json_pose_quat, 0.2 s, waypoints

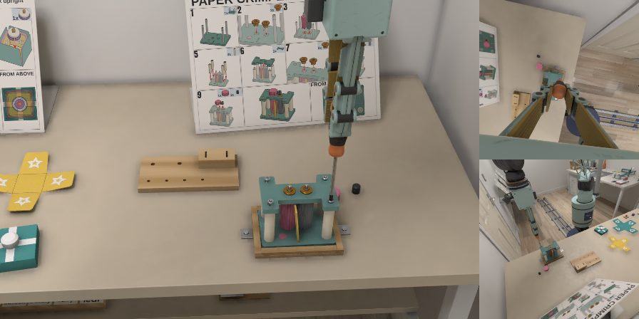R 495 -698 283, 0 0 -100, -100 -5 0, 28. Base. Camera -322 -510 869, 77 -3 -63, -5 -100 0
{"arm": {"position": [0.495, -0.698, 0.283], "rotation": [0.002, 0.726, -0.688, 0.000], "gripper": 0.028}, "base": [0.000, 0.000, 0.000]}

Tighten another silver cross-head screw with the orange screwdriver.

{"arm": {"position": [0.496, -0.699, 0.276], "rotation": [0.000, 0.672, -0.740, 0.000], "gripper": 0.020}}
